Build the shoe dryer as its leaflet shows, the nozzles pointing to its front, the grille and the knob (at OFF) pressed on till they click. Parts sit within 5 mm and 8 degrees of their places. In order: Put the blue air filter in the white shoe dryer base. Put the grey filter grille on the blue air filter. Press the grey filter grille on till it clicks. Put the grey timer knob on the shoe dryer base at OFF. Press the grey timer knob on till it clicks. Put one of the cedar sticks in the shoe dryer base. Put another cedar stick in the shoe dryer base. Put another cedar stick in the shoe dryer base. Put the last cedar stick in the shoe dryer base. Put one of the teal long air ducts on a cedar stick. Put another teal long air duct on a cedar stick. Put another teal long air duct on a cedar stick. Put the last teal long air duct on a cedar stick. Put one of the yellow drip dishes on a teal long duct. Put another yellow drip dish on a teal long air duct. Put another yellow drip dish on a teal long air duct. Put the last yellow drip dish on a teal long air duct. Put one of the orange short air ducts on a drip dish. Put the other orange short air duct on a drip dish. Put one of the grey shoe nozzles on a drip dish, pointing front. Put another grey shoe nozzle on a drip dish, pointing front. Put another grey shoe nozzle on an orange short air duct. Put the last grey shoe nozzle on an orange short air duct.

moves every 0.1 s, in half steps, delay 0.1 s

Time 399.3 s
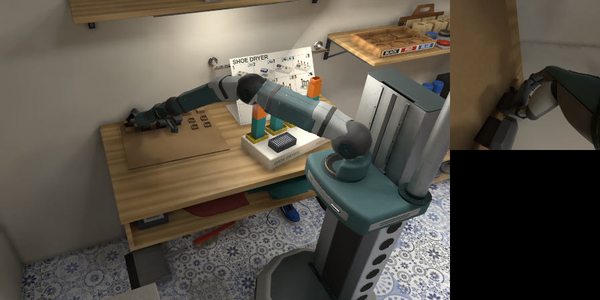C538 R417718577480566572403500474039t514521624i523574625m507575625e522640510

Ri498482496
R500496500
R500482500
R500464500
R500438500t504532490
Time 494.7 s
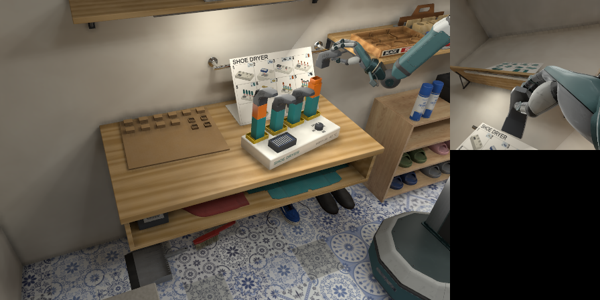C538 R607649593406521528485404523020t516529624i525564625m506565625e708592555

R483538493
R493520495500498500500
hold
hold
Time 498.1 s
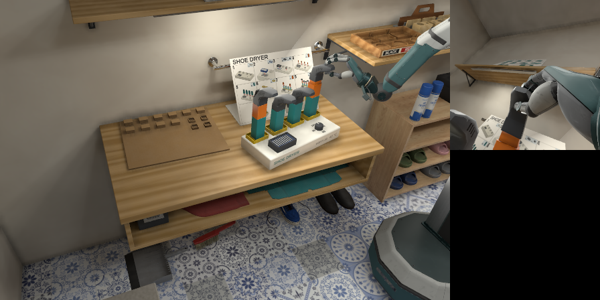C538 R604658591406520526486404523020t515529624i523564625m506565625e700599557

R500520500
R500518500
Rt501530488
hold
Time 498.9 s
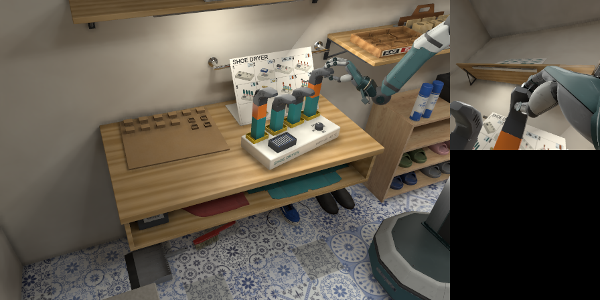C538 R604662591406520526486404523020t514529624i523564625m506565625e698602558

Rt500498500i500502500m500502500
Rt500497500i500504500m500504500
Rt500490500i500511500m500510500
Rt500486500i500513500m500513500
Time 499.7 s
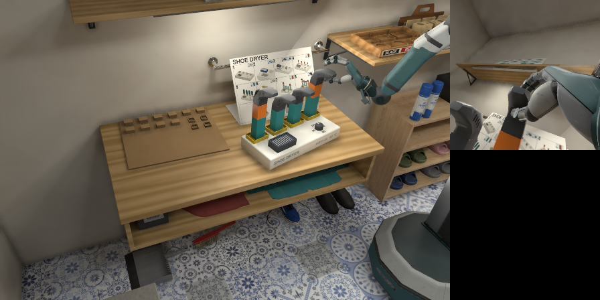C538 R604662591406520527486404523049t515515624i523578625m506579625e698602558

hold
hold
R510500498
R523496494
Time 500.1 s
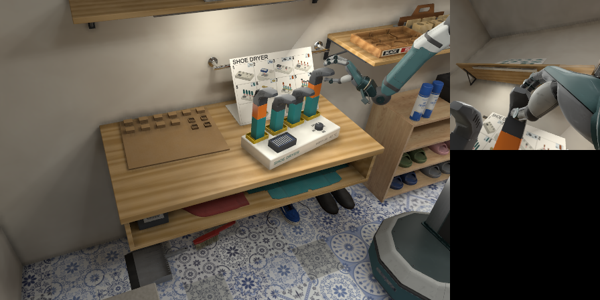C538 R605663591406520527486404523048t515515624i524578625m506579625e698602558

R543492489498500500500
R560486483
R564480481497502494500
R556470482495502483500
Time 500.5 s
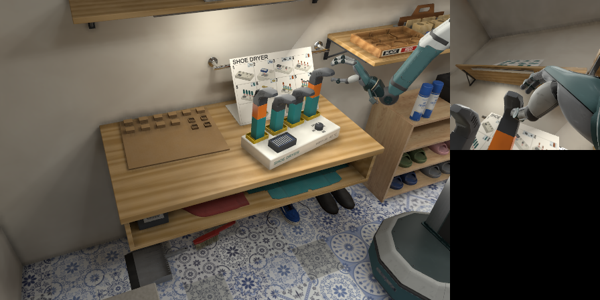C538 R613661589406521527486404524048t515515624i524578625m506579625e702598557

R546466486492502475500
R537464490491502471500
R529464491490502467500
R527464491490502467500
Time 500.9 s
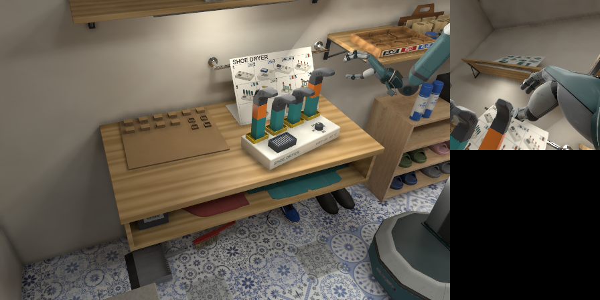C538 R623655586411537526471409529048t515515624i524578625m506579625e718584550

R527466491490500467500
R525466492491500469500
R521472494491500473500
R517480495493500481500
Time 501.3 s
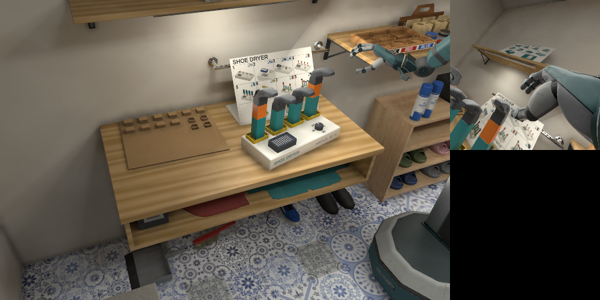C538 R630648584424560523449422536048t515515624i524578625m506579625e743574539

R510488498496500489500
R504494499499500494500
hold
hold
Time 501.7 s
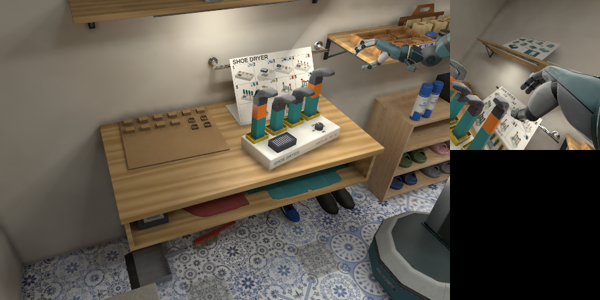C538 R632646583428566522444427538048t515515624i524578625m506579625e748574537

hold
hold
hold
hold
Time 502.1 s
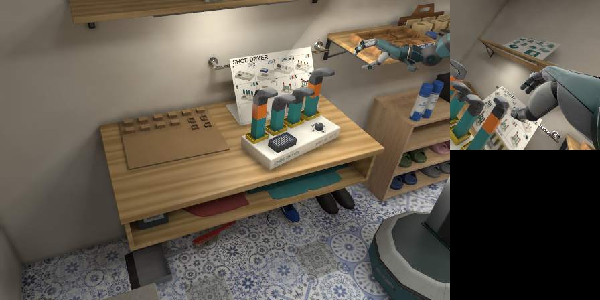C538 R632646583429566522444427538048t515515624i524578625m506579625e748574537

hold
hold
hold
hold
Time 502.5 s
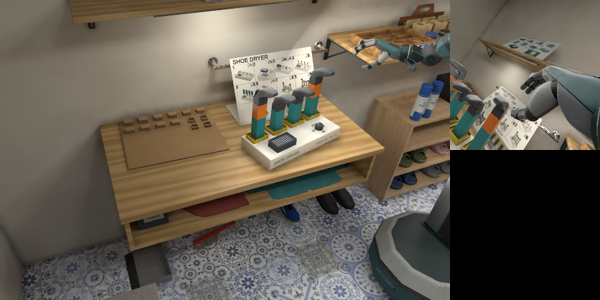C538 R632646583429566522444427538048t515515624i524578625m506579625e748574537

done
